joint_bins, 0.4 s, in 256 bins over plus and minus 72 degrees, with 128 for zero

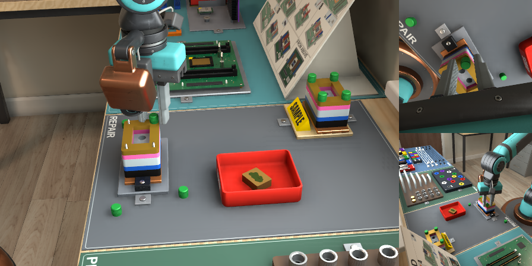R joints -34 -2 116 -1 66 118, 517 308 81, 1 0 -100, 99 11 1, 27. Camera 851 -328 506, -31 78 -55, 94 35 -3

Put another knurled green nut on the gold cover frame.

137 123 129 129 132 64 62
